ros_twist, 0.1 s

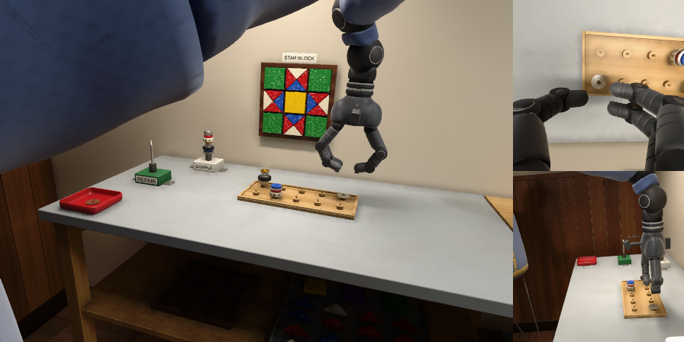R 854 -128 86, -2 3 -100, -33 94 3, 27, tips 0 -26 159, 15 24 160, -15 24 160. Camera 105 -457 331, 74 60 -31, 64 -77 3

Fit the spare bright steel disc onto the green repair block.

twist: {linear: {x: 0.003, y: -0.001, z: -0.098}, angular: {x: 0.00, y: 0.00, z: 0.00}}
gripper: {position: 0.027}
thumb: {thumb_x: 0.000, thumb_y: 0.000, thumb_z: 0.000}
index: {index_x: 0.000, index_y: 0.000, index_z: 0.000}
middle: {middle_x: 0.000, middle_y: 0.000, middle_z: 0.000}
